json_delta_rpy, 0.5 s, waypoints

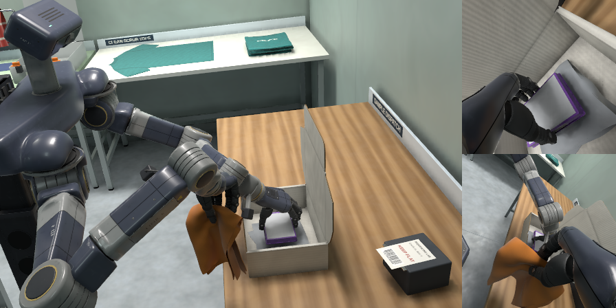R 398 -225 266, 2 9 -100, 25 96 9, 0, tips 17 35 125, 21 51 126, 8 50 126, -13 47 121, -28 49 110. L 558 -6 53, 0 28 -96, -100 1 0, 77, tips 15 -1 126, 21 -93 126, 4 -93 125, -13 -90 122, -27 -92 108. Base. Camera 449 -1080 860, 0 88 -47, 99 -5 -10

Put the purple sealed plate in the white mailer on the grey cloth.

{"right": {"position": {"x": 0.0, "y": -0.4, "z": 0.2}, "thumb": {"thumb_x": 3.0, "thumb_y": 37.3, "thumb_z": -18.3}, "index": {"index_x": -2.8, "index_y": -22.5, "index_z": -11.1}, "middle": {"middle_x": -3.2, "middle_y": -11.2, "middle_z": -6.4}, "ring": {"ring_x": 0.1, "ring_y": 0.1, "ring_z": 0.3}, "little": {"little_x": 0.2, "little_y": 0.4, "little_z": 0.0}}, "left": {"position": {"x": -0.4, "y": -1.0, "z": -29.2}, "rotation": {"roll": 0.0, "pitch": 0.1, "yaw": -0.1}, "grip": 0.83, "thumb": {"thumb_x": -0.3, "thumb_y": 1.8, "thumb_z": -0.1}, "index": {"index_x": 0.0, "index_y": -1.8, "index_z": -0.2}, "middle": {"middle_x": 0.0, "middle_y": -1.7, "middle_z": 0.0}, "ring": {"ring_x": 0.0, "ring_y": -2.0, "ring_z": 0.0}, "little": {"little_x": 0.0, "little_y": -1.5, "little_z": -0.5}}, "base": {"forward": 0.1, "left": -0.1, "turn_left": 0.0}}
